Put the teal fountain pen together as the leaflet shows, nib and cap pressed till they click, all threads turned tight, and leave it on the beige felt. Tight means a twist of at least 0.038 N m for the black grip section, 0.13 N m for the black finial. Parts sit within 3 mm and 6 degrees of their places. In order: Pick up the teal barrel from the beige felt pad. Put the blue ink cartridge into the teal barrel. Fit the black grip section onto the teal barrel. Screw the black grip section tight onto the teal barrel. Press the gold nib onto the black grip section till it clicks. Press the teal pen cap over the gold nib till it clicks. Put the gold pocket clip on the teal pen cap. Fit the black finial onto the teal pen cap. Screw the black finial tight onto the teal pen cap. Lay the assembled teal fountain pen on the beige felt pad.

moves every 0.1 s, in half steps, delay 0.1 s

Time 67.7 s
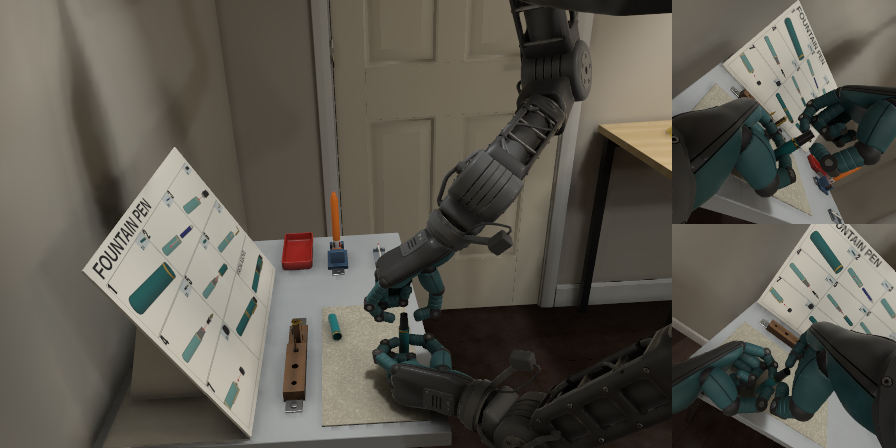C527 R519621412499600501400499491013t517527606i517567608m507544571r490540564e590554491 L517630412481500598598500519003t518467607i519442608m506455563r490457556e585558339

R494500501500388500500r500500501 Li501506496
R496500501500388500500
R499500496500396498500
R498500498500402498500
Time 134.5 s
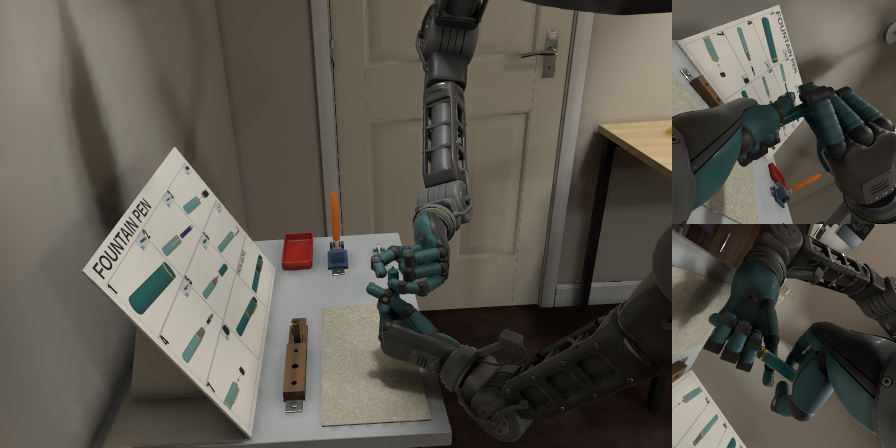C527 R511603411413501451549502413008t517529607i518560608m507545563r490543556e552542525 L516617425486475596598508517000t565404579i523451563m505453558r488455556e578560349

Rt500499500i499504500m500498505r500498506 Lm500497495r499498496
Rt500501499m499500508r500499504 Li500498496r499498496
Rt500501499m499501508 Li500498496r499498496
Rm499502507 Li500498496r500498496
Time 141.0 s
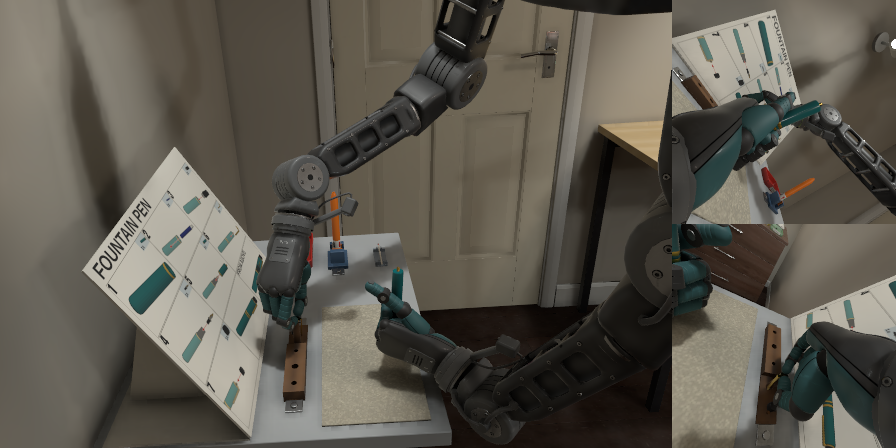C527 R478629427500600500468500405000t517535605i519556608m507544565r490542558e550554504 L516616425487470594598512517000t565404579i523454557m505456552r488458547e574560352

R510452498500498500500
R515438494500492500500e509494517
R520422489500486500500
R524416488500484500500
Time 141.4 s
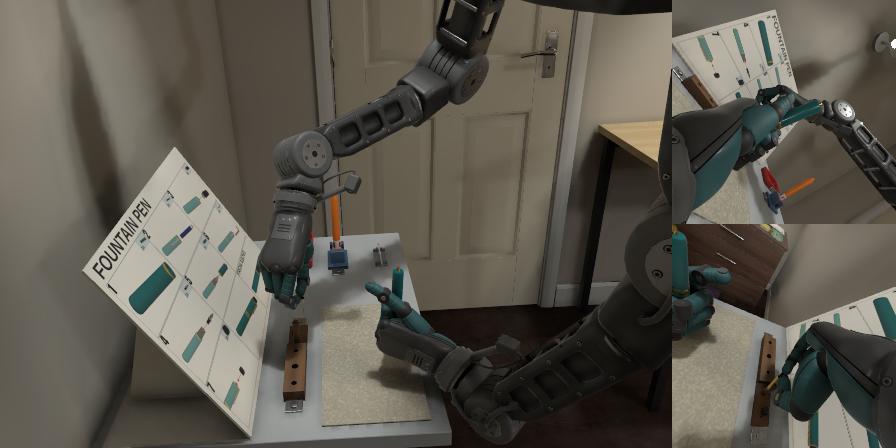C527 R479621427500600500469500405000t517535606i519555608m507545564r490542557e551553508 L516616425487470594598512517000t565404579i523454557m505456552r488458547e574560352

R526414488500484500500
R530416485500482498500
R536420482500482498500
R549434478500480498500
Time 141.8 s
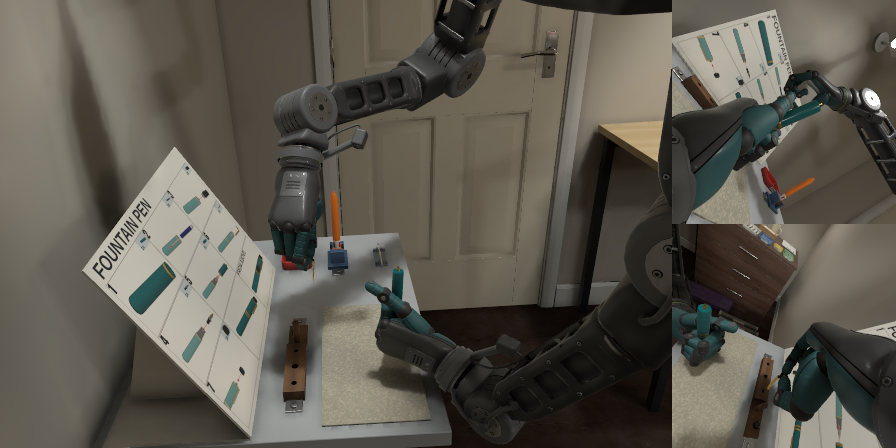C527 R486601424499600500481500402000t517535606i519555608m507545564r490542557e550551512 L516616426487470594598512517000t565404579i523454557m505456552r488458547e574560352

R564448471500476500500
R574466466500476500500
R577482465500476498500
R578494467500478498500e519508491
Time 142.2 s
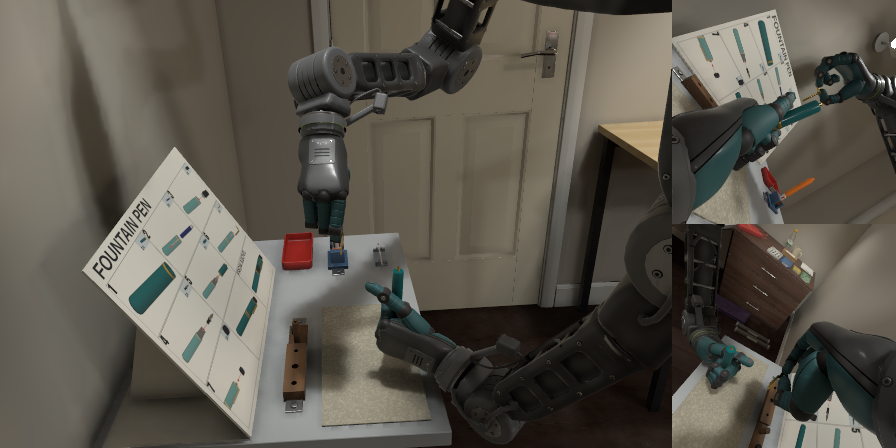C527 R498589418499600500497500400000t517535606i519555608m507545564r490542557e549550514 L516616425487470594598512517000t565404579i523454557m505456552r488458547e574560352

R574500470500482500500
R559504474500488500500
R540506483
R519504491
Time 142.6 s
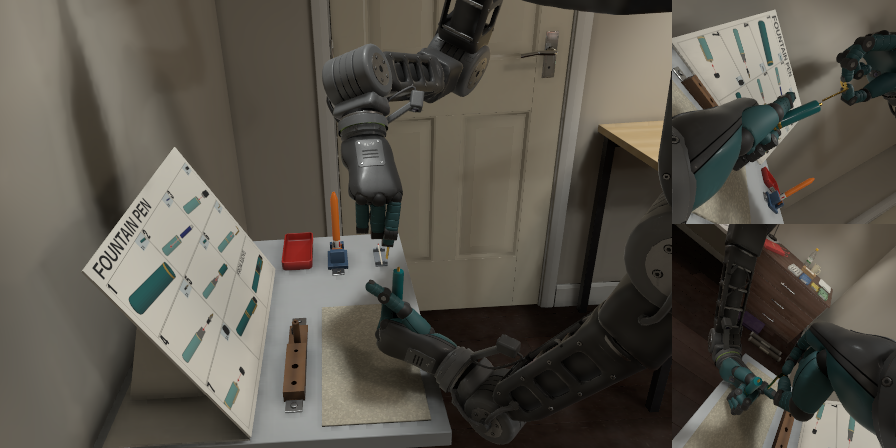C527 R512589413499600500510500400000t517535606i519555608m507545564r490542557e553551512 L516616425487470594598512517000t565404579i523454557m505456552r488458547e574560352

hold
R500500500
hold
R500500502500500498500
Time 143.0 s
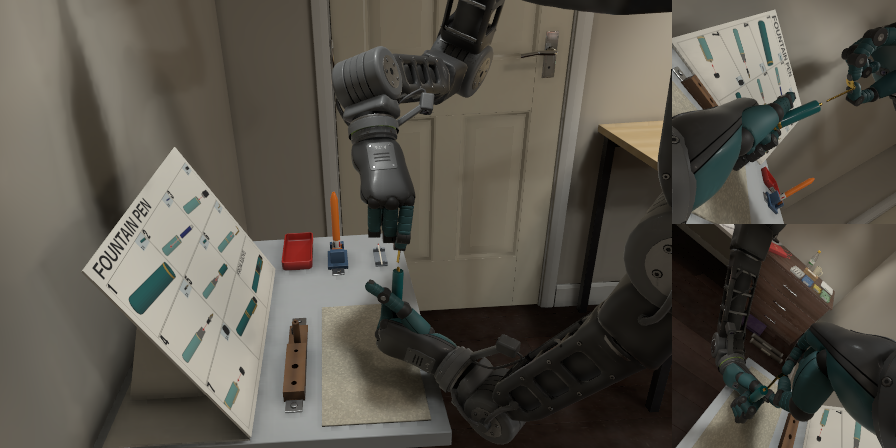C527 R515589411500600500511500401000t517535606i519555608m507545564r490542557e554551511 L516616425487470594598512517000t565404579i523454557m505456552r488458547e574560352

R505502507495500493500
R508502513490500487500
R510508515488500486500
R510512511490500489500
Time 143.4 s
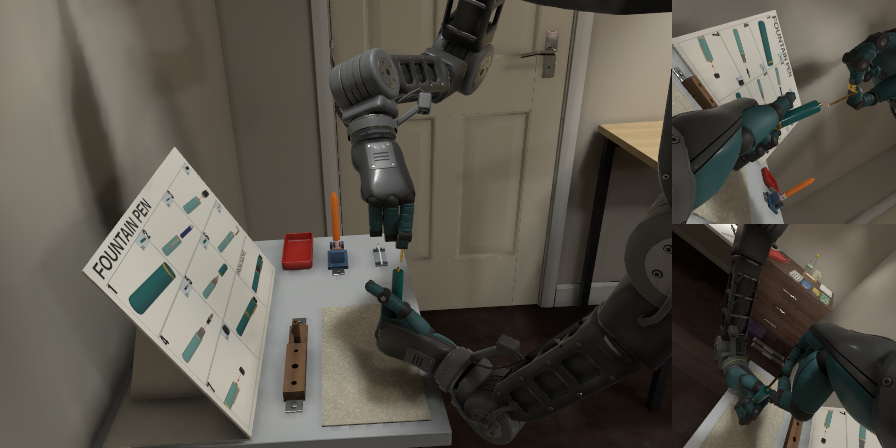C527 R516590412503600498511497401000t517535606i519555608m507545564r490542557e555550514 L516616425487470594598512517000t565404579i523454557m505456552r488458547e574560352

R505518503495500495500
R500522500
R498524498
R498524498
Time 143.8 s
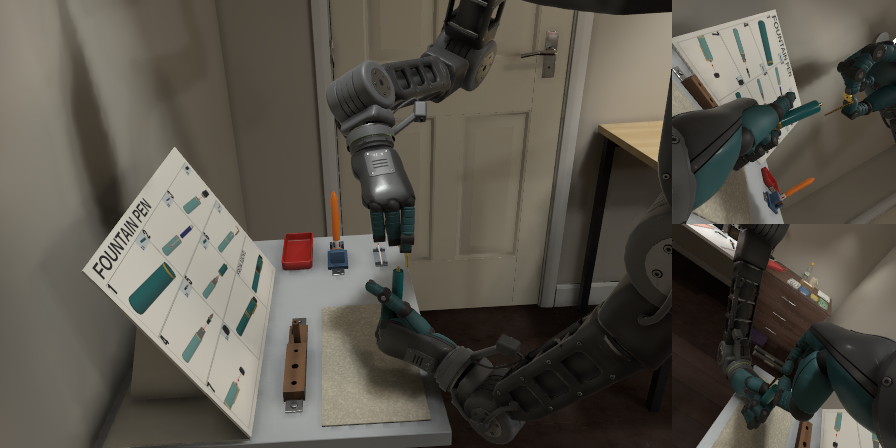C527 R518593413509599492510491401000t517535606i519555608m507545564r490542557e557550515 L516616425487470594598512517000t565404579i523454557m505456552r488458547e574560352

R495522497
R495518497
R495516497
R498514498
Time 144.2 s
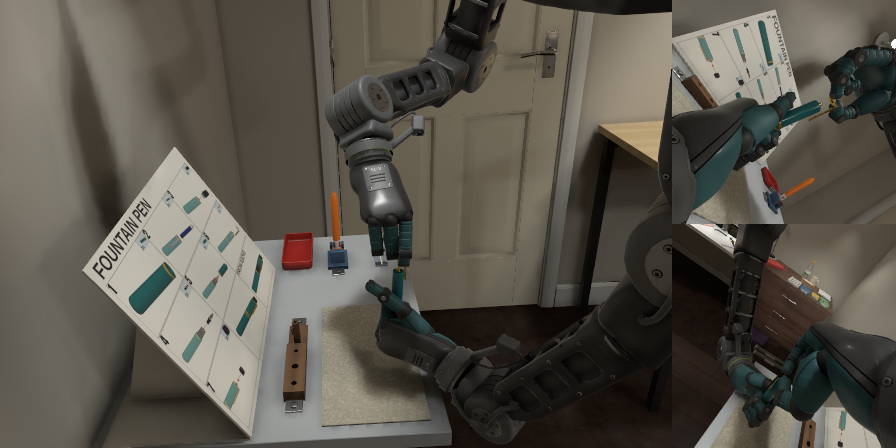C527 R517598413509599492510491401000t517535606i519555608m507545564r490542557e557550514 L516616425487470594598512517000t565404579i523454557m505456552r488458547e574560352

R498510498
hold
hold
hold
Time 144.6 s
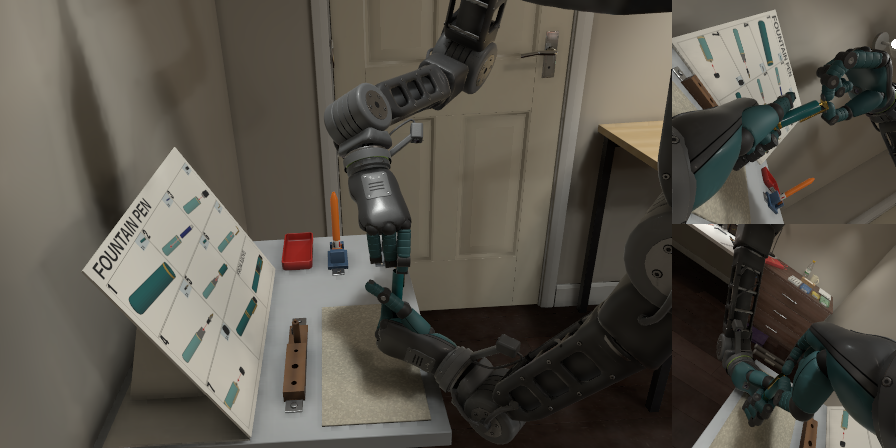C527 R517600412509599492510491401000t517535606i519555608m507545564r490542557e557551514 L516616425487470594598512517000t565404579i523454557m505456552r488458547e574560352

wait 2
R500504500
R500506500
R502506500
R500504500
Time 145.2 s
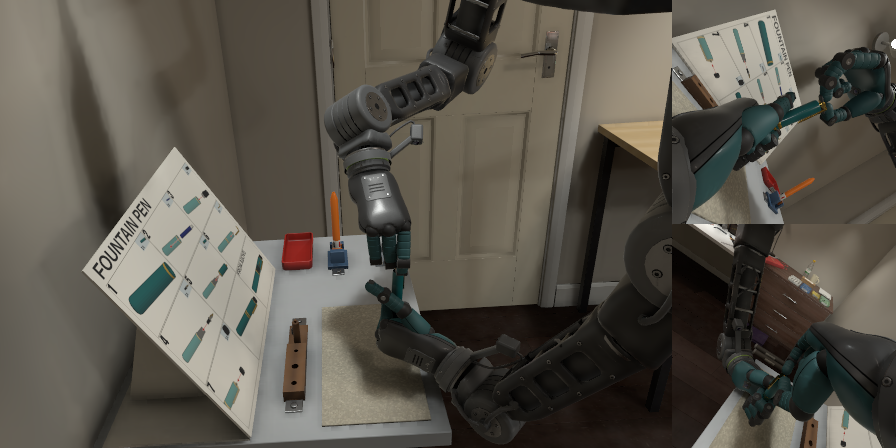C527 R517601412509599492510491401000t517535606i519555608m507545564r490542557e557551514 L516616425487470594598512517000t565404579i523454557m505456552r488458547e574560352

R500506500
R500506500
hold
hold
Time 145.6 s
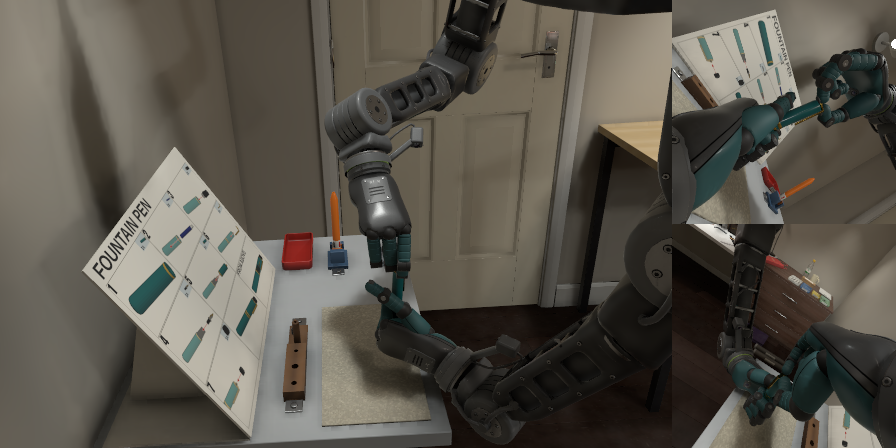C527 R517602412509599492510491401000t517535606i519555608m507545564r490542557e557551513 L516616425487470594598512517000t565404579i523454556m505456552r488458547e574560352

hold
Rt501502499i500498499
Rt500500501i500499500
Rt500498500i500502500
Rt500495502i500505500
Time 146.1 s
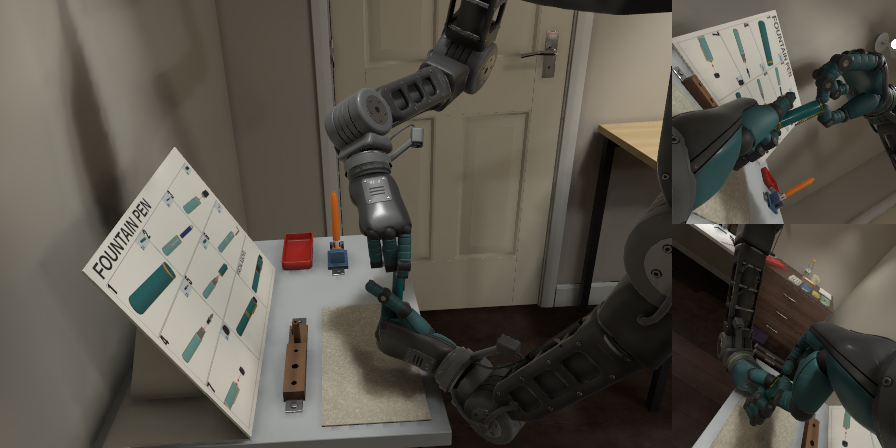C527 R517602412509599492510491401000t517535606i519555608m507545564r490542557e557551513 L516616425487470594598512517000t565404579i523454556m505456552r488458547e574560352

Rt500491500i499510499m500500502r500499502
Rt500491501i499508500m500499505r500499505
Rt500495500m500500506r500499506
Rt500501500m500500506r500499505
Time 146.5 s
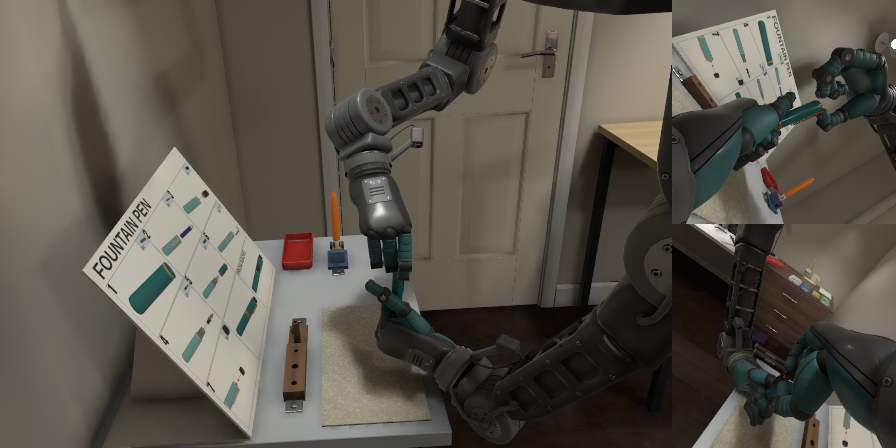C527 R517602412509599492510491401010t517529606i518562607m507544565r490541559e557551513 L516616426487470594598512517000t565404579i523454556m505456552r488458547e574560352

Rm500500505r500499504
hold
Rt500501500
hold
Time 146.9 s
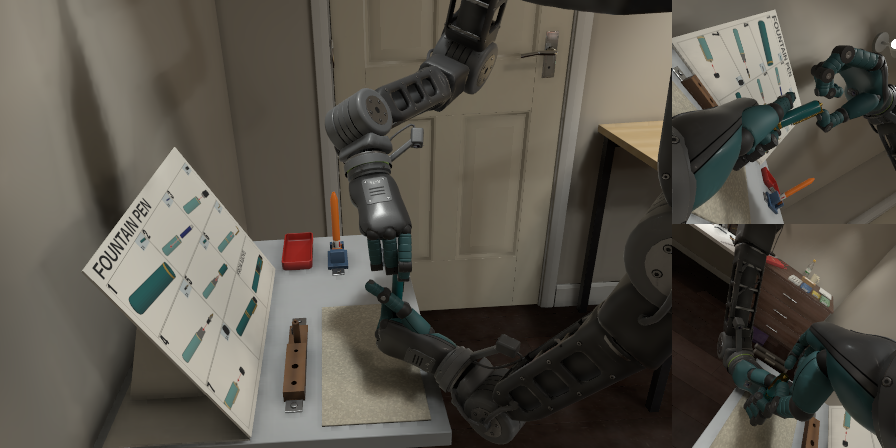C527 R517602412509599492510491401012t517528606i518565608m507544573r490540565e557551513 L516616425487470594598512517000t565404579i523454556m505456552r488458547e574560352

hold
R494484503500504500500
R489472506500514500500
R474482516502534500500
R461504524504552499500e547500503
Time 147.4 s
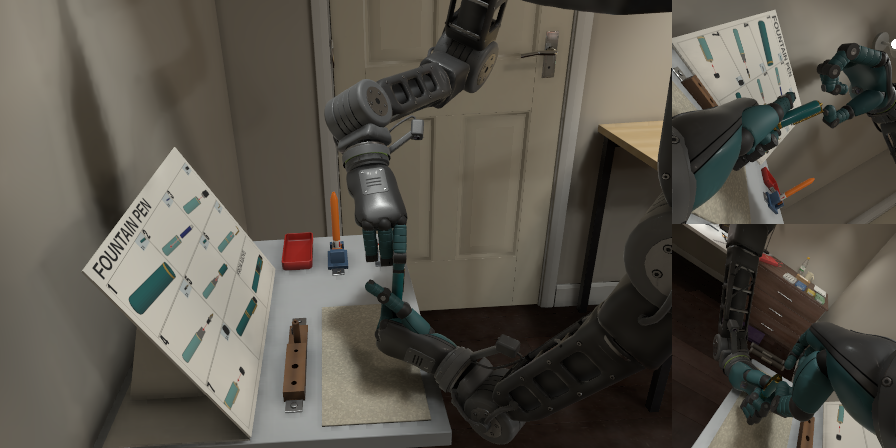C527 R515598413509599492503491400011t517529606i518565608m507544574r490540566e557550514 L516616425487470594598512517000t565404579i523454556m505456552r488458547e574560352

R454516528506562499500e558504493
R452518528506564501500e560506482
R450520528506564501500e560508472
R450520528504564501500e562514460
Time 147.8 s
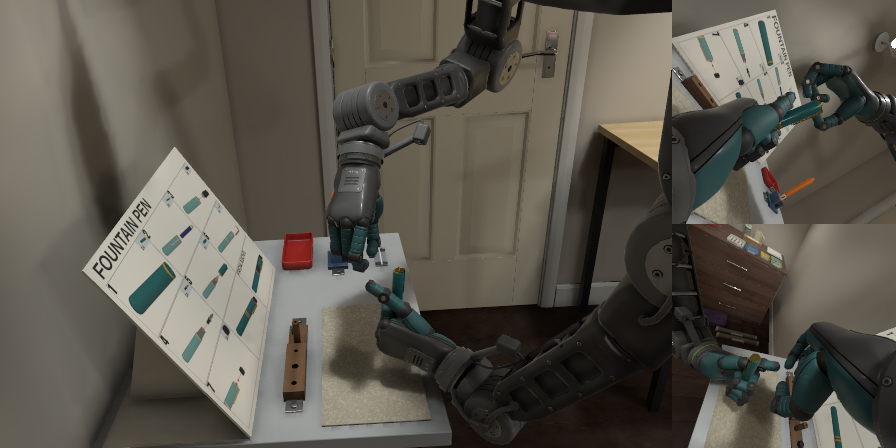C527 R505601419506600492461495408011t517529606i518565608m507544574r490540566e568551513 L516616425487470594598512517000t565404579i523454556m505456552r488458547e574560352

R450520528504566501500
R452522528506566501500
R452524528508564501500
R452528528508564501500
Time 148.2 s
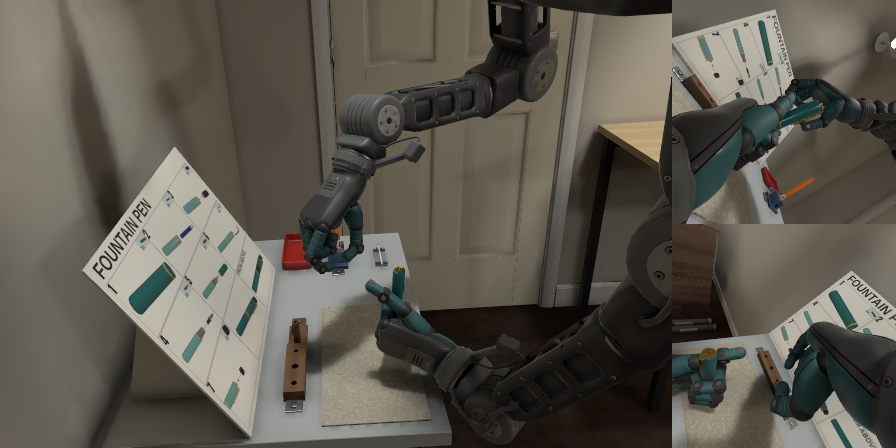C527 R495606425503600494423498436011t517529606i518565608m507544574r490540566e580554503 L516616426487470594598512517000t565404579i523454556m505456552r488458547e574561352

R453534526507560503500e523510427
R459538523506554501500e501508453
R463542520504546501500e484510474
R466548516504542501500e475512484
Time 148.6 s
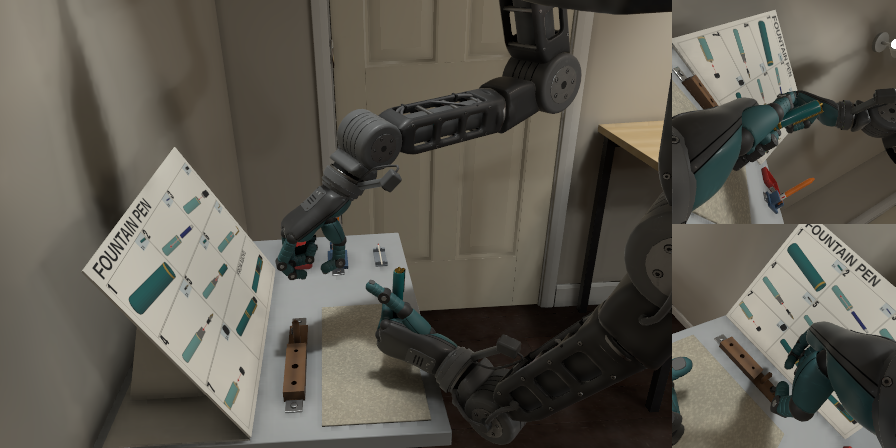C527 R485613431501600497404501472011t517529606i518565608m507544574r490540566e585556489 L516616425487470594598512517000t565404579i523454556m505456552r488458547e574560352

R470562515504538501500e470510487
R470570515504536501500e463510486
R476572512502530502500e459508494
R483566509502522502500e456508505
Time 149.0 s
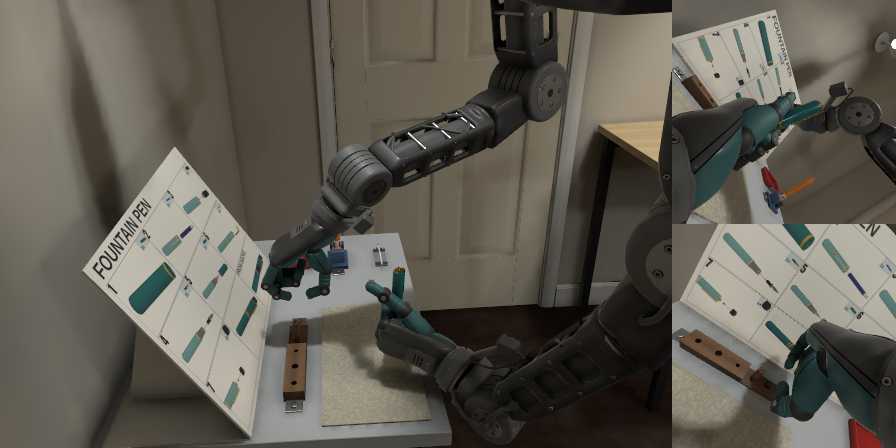C527 R480624434501600499400501496011t517529606i518565608m507544574r490540566e578558486 L516616425487470594598512517000t565404579i523454556m505456552r488458547e574560352

R493556505502512502500e460504515
R498546502e466502516
R500528502e480500511
hold
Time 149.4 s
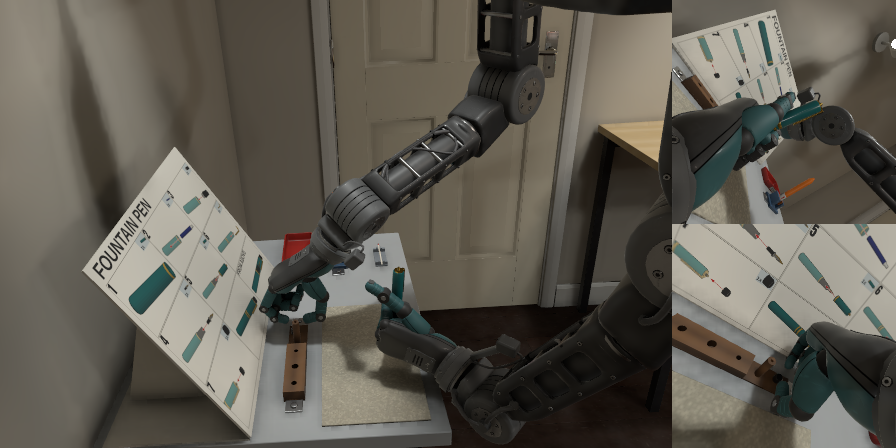C527 R478637435500600500400500507011t517529606i518565608m507544574r490540566e570559488 L516616425487470594598512517000t565404579i523454556m505456552r488458547e574560352

hold
hold
R498506498t500501499i500498499
R495514497t501504499i501496498m500500499r500501498
R495516497t500501500i500498500m499500500r500501500
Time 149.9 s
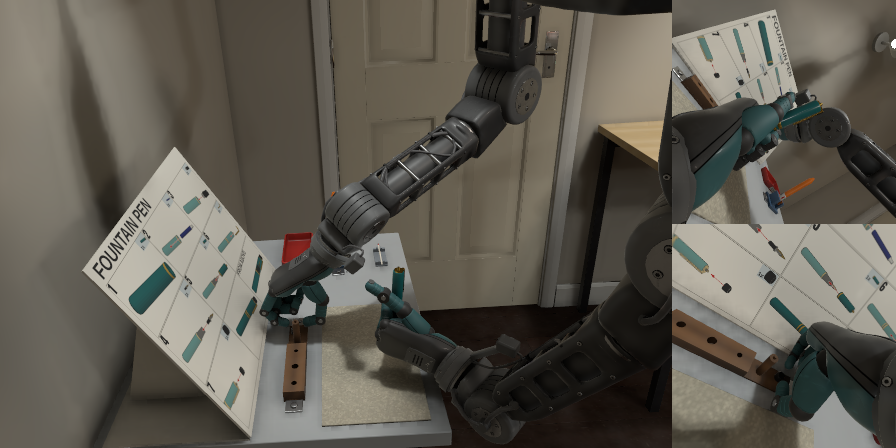C527 R478638435500600500400500507010t517529606i518565608m507544574r490540566e569559488 L516616426487470594598512517000t565404579i523454556m505456552r488458547e574560352

R498512498t500500501i500501501m500500501r500500501
R500506500m500500501
hold
hold
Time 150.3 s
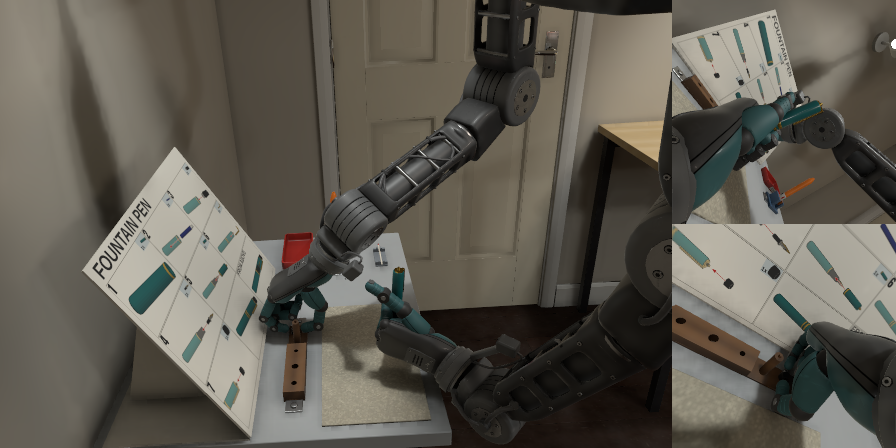C527 R477641434500600500400500506009t517530606i518564608m506544574r490540566e568560487 L516616425487470594598512517000t565404579i523454556m505456552r488458547e574560352

Rt500505500i500495500
hold
Ri500495500
Ri501495500
Rt500497499i500499499
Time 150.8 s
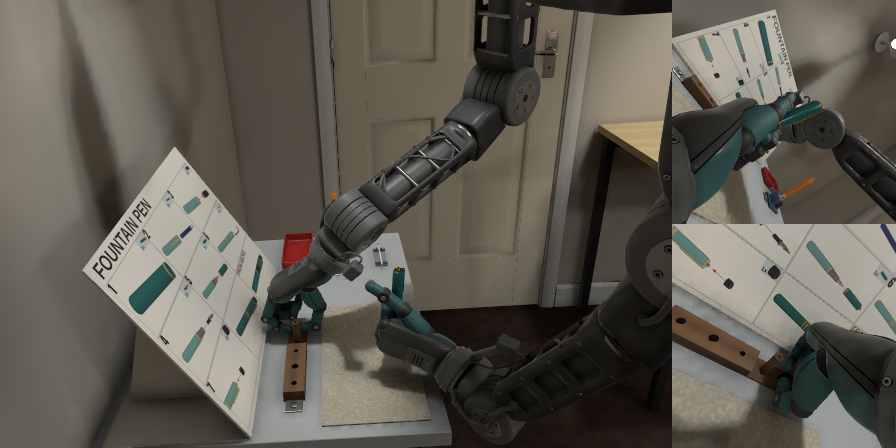C527 R477641434500600500400500506002t517534607i518560608m506544574r490540566e568560487 L516616425487470594598512517000t565404579i523454556m505456552r488458547e574560352

R500502500t501501498i501497498m500500499r500500498
Rt501505497i501495497m500500497r500500497
Rt501506497i501494497r500500497
Rt500506498i501493497m500500497r500500497
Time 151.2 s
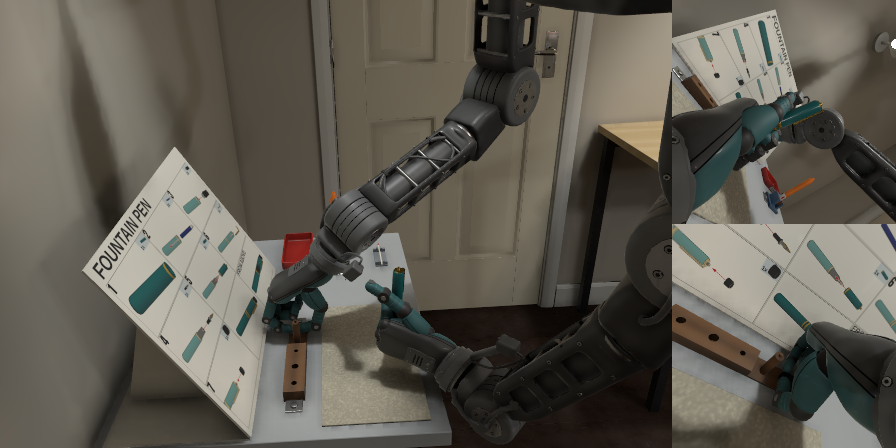C527 R477641434500600500400500506001t518534605i519558607m506544572r490540564e568560487 L516616425487470594598512517000t565404579i523454556m505456552r488458547e574560352

Rt500506498i501492497m500500497r500500497
Rm500500497r500500497
Rt501507497m500500497r500500497
Rm500500497r500501497
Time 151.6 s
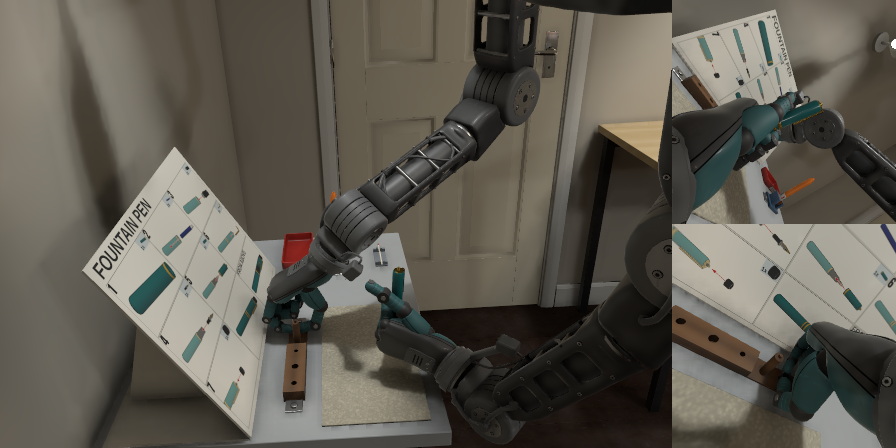C527 R477641434500600500400500507001t517534606i518557608m506544568r490540560e568560487 L516616425487470594598512517000t565404579i523454556m505456552r488458547e574560352

R502496500
R502484500m500500497r500501498
R502462500500496500500
R502434498500490500500
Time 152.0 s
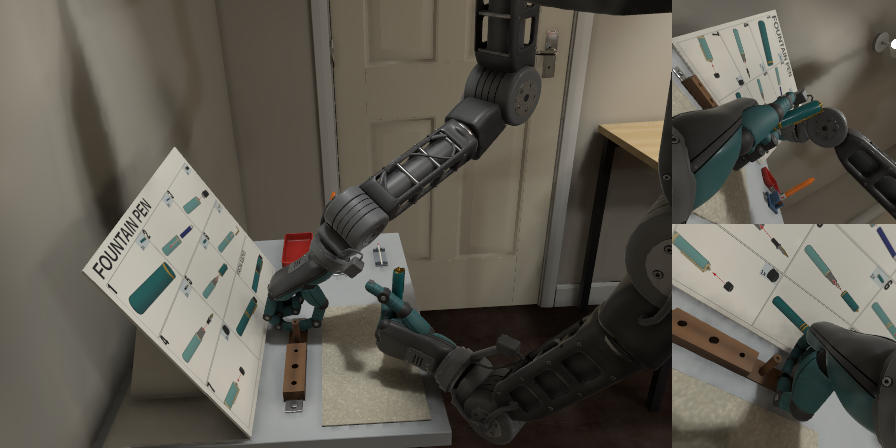C527 R477640434500600500400500506001t517534606i518557608m507544566r490541558e568560487 L516616425487470594598512517000t565404579i523454556m505456552r488458547e574560352

R505416495500482500500m500501498r500501499
R511410494500470498500e496486561
R517410491500450498500e477476587
R522410488500428500500e455462609
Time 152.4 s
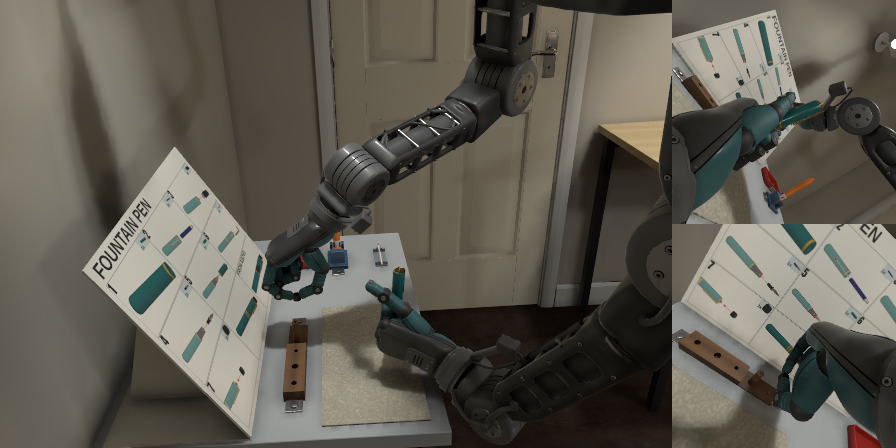C527 R479621433500600500401500489002t517534606i518557608m507545563r490542556e569558496 L516616425487470594598512517000t565404579i523454556m505456552r488458547e574560352

R528408485500414500500
R532408483500408498500
R531416481500406498500
R533430480500406498500
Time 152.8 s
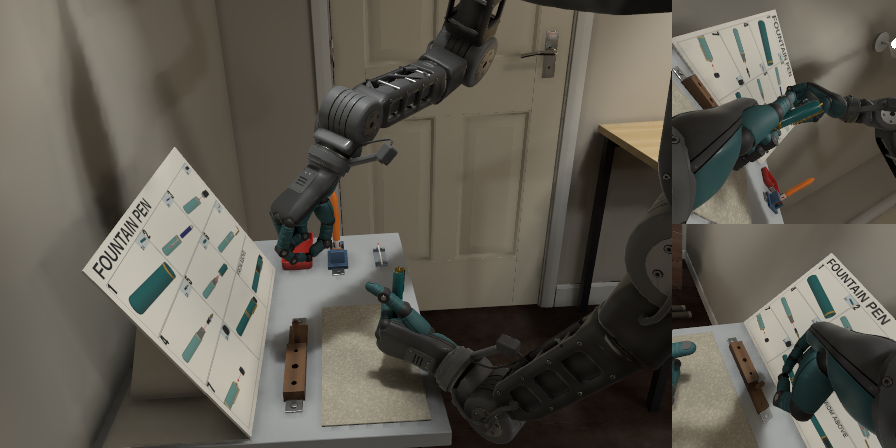C527 R485602430500600501425500434002t517534606i518557608m507545563r490542556e557548518 L516616426487470594598512517000t565404579i523454556m505456552r488458547e574560352

R537446480500408498500
R541462479500408498500
R543476477500408498500
R545488475499408496500
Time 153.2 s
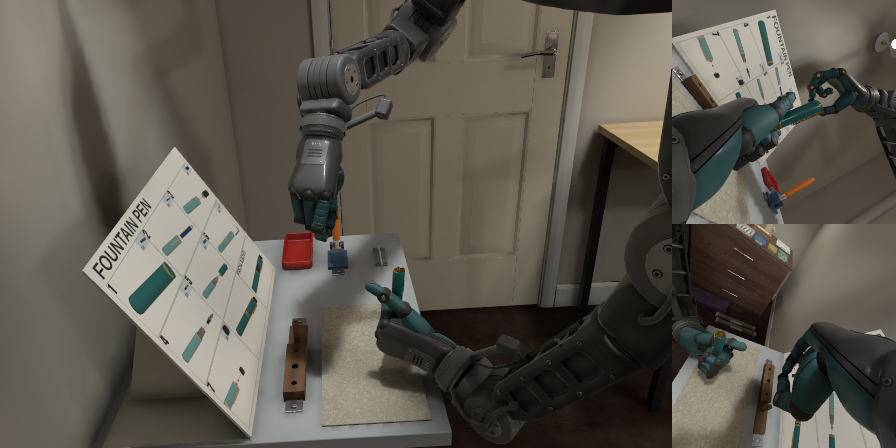C527 R493593426499600501474501403002t517534606i518557608m507545563r490542556e540537528 L516616426487470594598512517000t565404579i523454556m505456552r488458547e574560352

R544496473499408496500t501509496i502492495r500501500
R544500473500408498500
R544502473500406498500
R543506475500406498500
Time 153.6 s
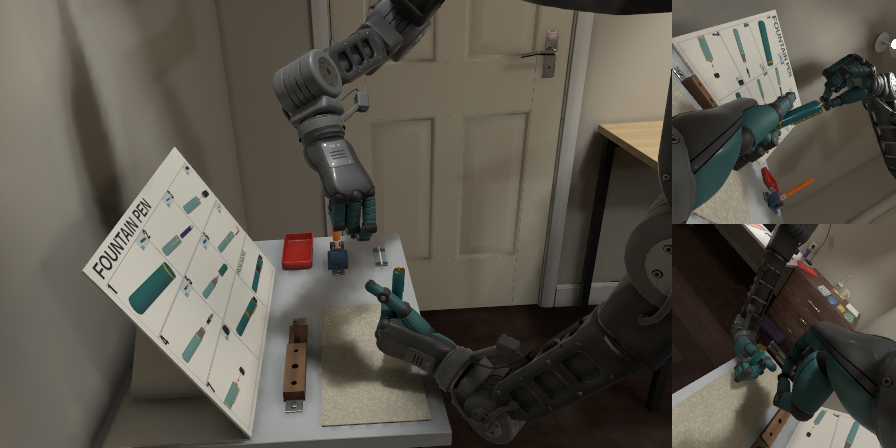C527 R504591420499600500547501412001t517534606i519556608m507545563r490543556e527535523 L516616426487470594598512517000t565404579i523454556m505456552r488458547e574560352

R541508475500408498500
R539510478502408500500
R537510478502408500500
R535512478502408500500
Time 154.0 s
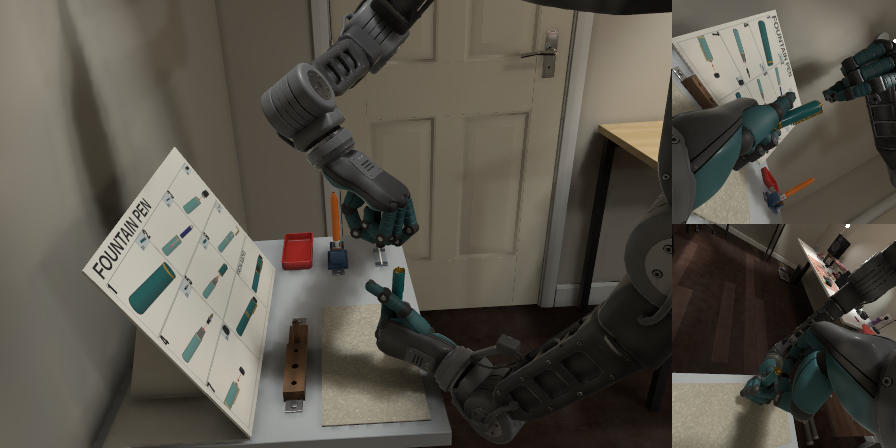C527 R512593416499600500592500460001t517534606i520556608m507545563r490543556e516537509 L516616426487470594598512517000t565404579i523454556m505456552r488458547e574560352

R528512483500418498500
R517514491500432500500
R508512497502456500500
R502506498502480500500t502507497i500493497
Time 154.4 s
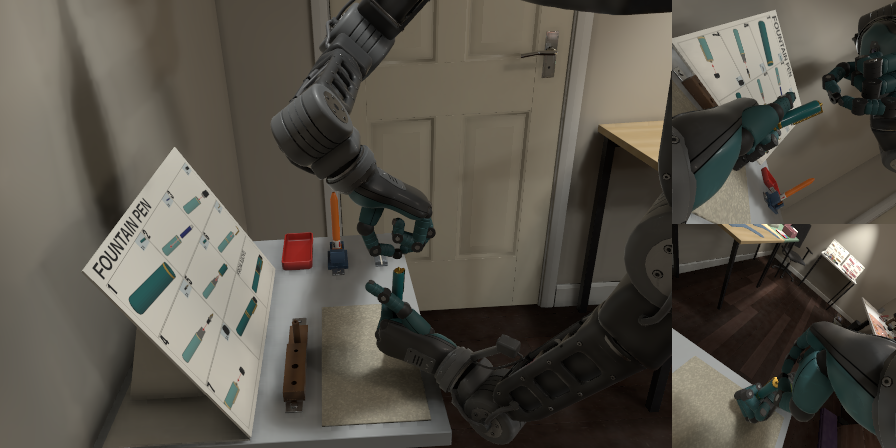C527 R517596413500600499599500515001t517534606i520556608m507545563r490543556e508537493 L516616425487470594598512517000t565404579i523454556m505456552r488458547e574560352

R500502500t502505498i500496498
Rt502504498m500500501
Ri501496498r500499501
R500502500498500502500t501505498
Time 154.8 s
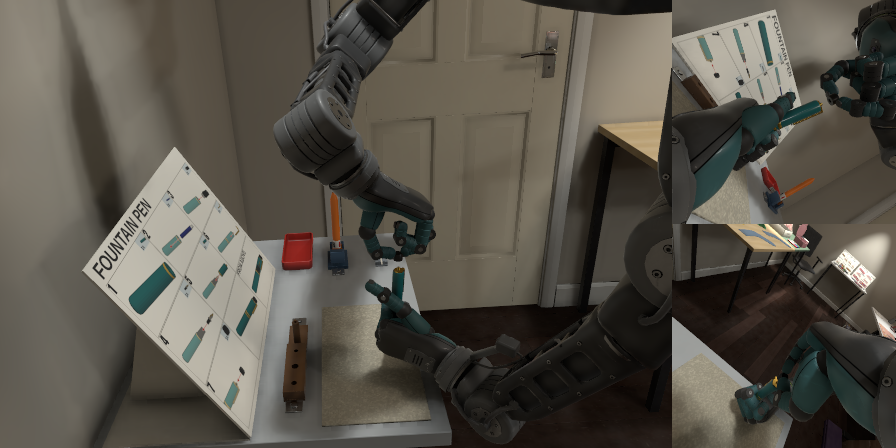C527 R518596413500600500598500519002t517534607i519556608m507545563r490543556e507537491 L516616426487470594598512517000t565404579i523454556m505456552r488458547e574560352

R502504500494500503500m500500501
R502508500493500505500
R502510500493500505500
R500510500495500505500
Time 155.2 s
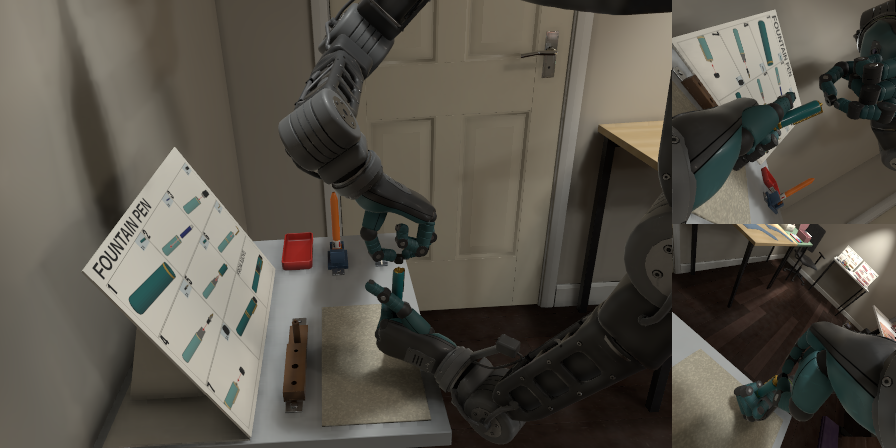C527 R518597413498600497598503519002t518534607i519557608m507545564r490542557e507537492 L516616426487470594598512517000t565404579i523454556m505456552r488458547e574560352

R500508500496500503500
R500508500
R500508500
R500508500498526500500
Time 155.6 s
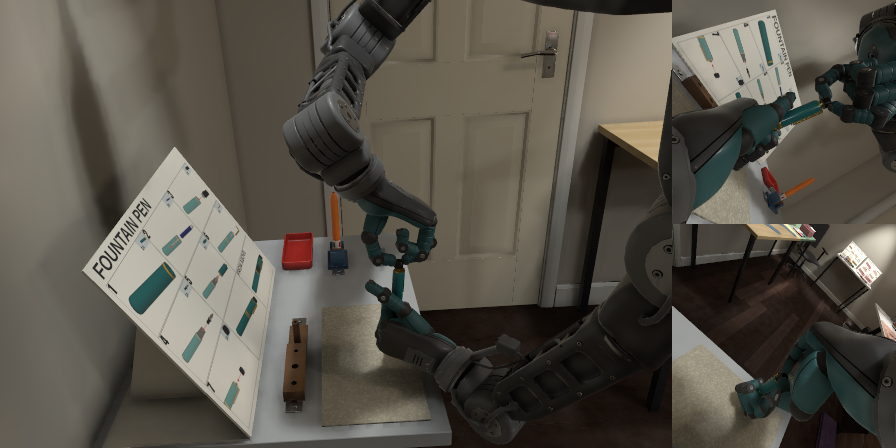C527 R518599413496600494598505519002t518534607i519557608m507545564r490542557e508538493 L516616425487470594598512517000t565404579i523454556m505456552r488458547e574560352

R498504498496572499500
R498502502493606497500i501495497m500500499
R497502505491620497500t502507497i501494497r500501499
R497502505491622497500t502508496i501493496
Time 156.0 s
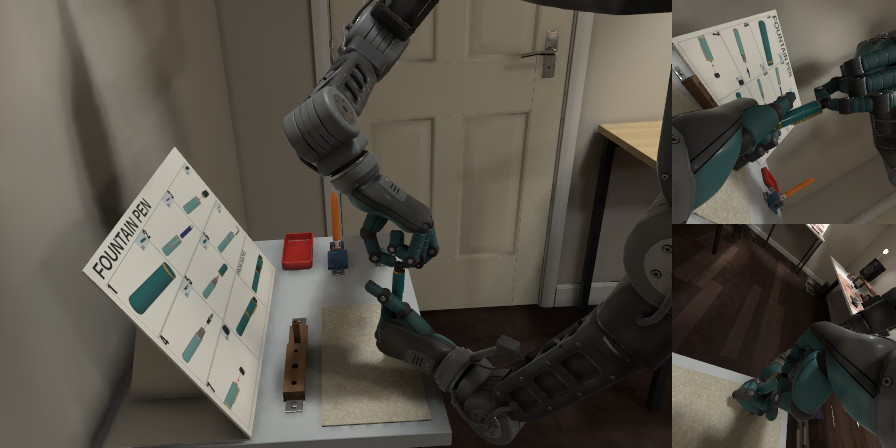C527 R517600412494600494594504466001t517534607i519556608m507545564r490542557e515540503 L516616425487470594598512517000t565404579i523454556m505456552r488458547e574560352

R497502505491622497500i501492496
R497502505491622497500t502509495
R499502504491622497500t503510495i502491495e623514549
R501502504491618497500
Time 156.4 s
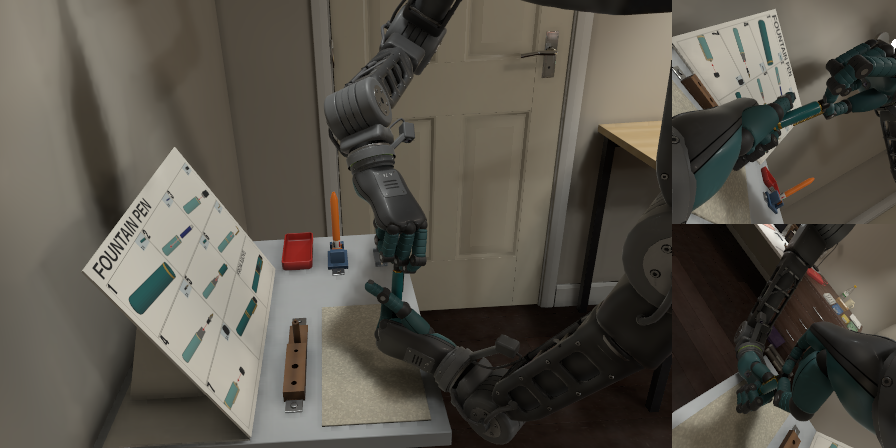C527 R516600413492600496534499406001t517534607i519557608m507545563r490543556e534541520 L516616426487470594598512517000t565404579i523454556m505456552r488458547e574560352

R501504504492614499500
R501502504492612499500m500500499e671532467
R503502504492612499500
R503502504494612499500
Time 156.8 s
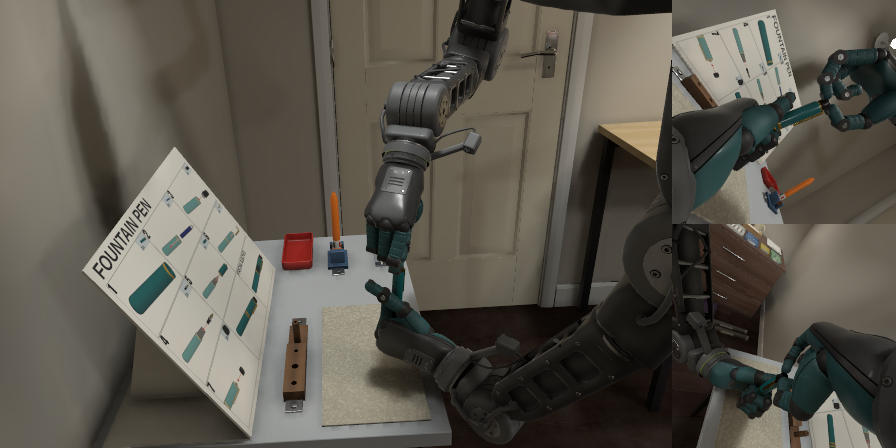C527 R516600413492600497455494411001t517535606i520557608m507545563r490543556e564547520 L516616426487470594598512517000t565404580i523454556m505456552r488458547e574560352

R503502506496616499500
R503504506496620499500e670480335
R507504505496622499500e628468327
R507504503495622497500e553488364
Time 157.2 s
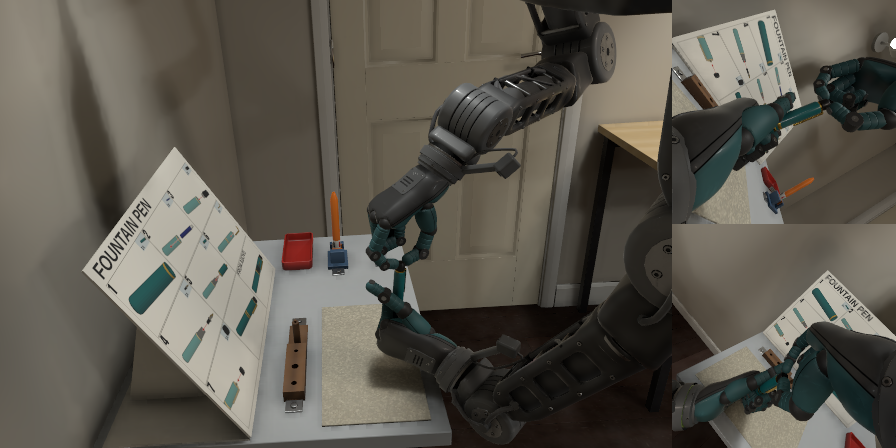C527 R517600414493600499404493474001t517535606i520556608m507545562r490543556e601548493 L516616425487470594598512517000t565404580i523454556m505456552r488458547e574560352

R502502502495624497500e479520408
R500502502496624499500e438538427
R502502502496624499500e424538427
R504502499496612499500e419534434
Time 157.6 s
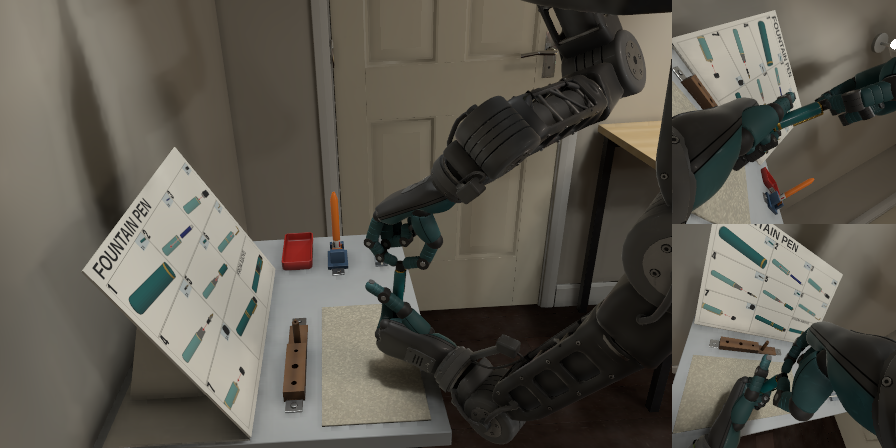C527 R518600414495600499418496558001t518534606i520556608m507545562r490543556e603550471 L516616426487469594598512517000t565404580i523455556m505456552r488458547e574560352

R502500500500568498500e443520461
R502502502502526498500
R504502501t502509496i500492496
Rt502510495i500491495
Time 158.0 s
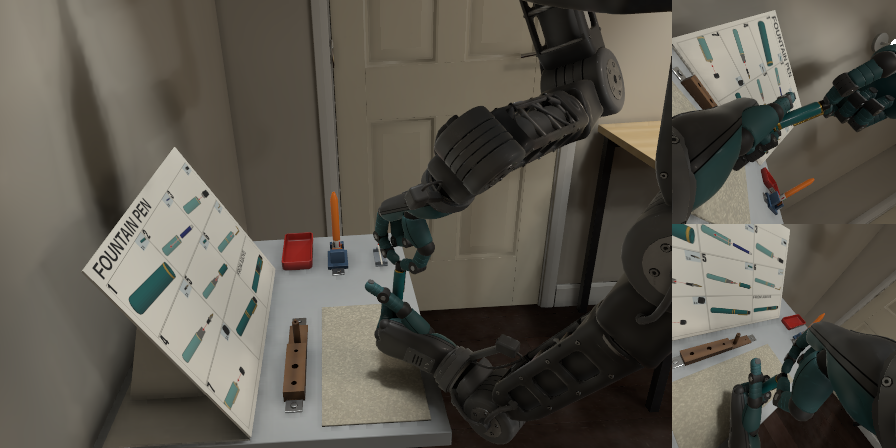C527 R518600414496600500449498586001t518534606i520556608m507545562r490543556e592554463 L516616426487470594598512517000t565404580i523455556m505456552r488458547e574560353

Rt502507497i501493497
Rt500502499i501498499
Rt500499500i501501500
Rt499496500i500504500
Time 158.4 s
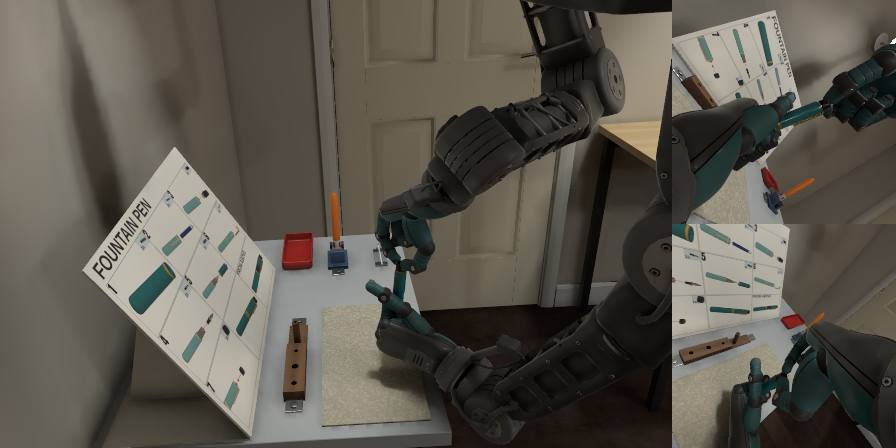C527 R518600414496600500449498586001t518534607i519557608m507545562r490543556e592554462 L516616426487470594598512517000t565404580i523455556m505456552r488458547e574560353

Rt499494501i500507500m500500501
Rt499490501i499511500m500499505r500498504
Rt500496500i499507500m500498507r500497506
Rt500499499i499503500m500498508r500497507
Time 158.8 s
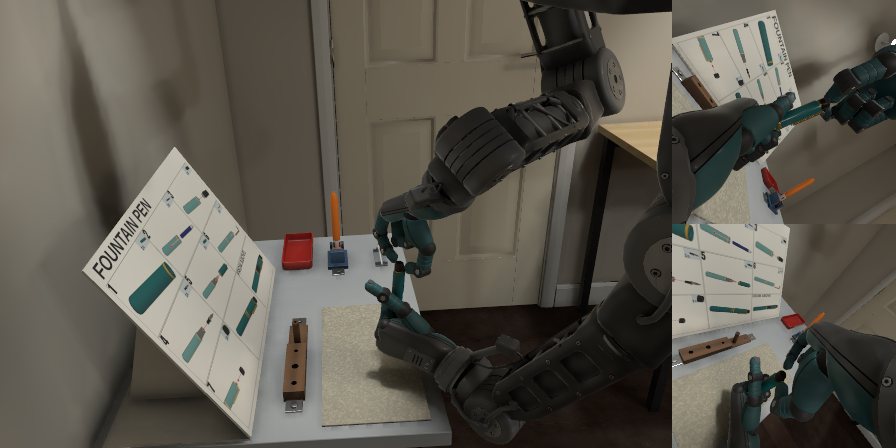C527 R518600414496600500449498586014t517526607i519566608m507544566r490542558e592554462 L516616425487470594598512517000t565404579i523454556m505456552r488458547e574560352

R498500500500490500500i499500500m500500506r500499505e491508518
R496500501502452502500m500501504r500500504e481516568
R496500503505412503500
R499500504507390503500m500500502e464506641
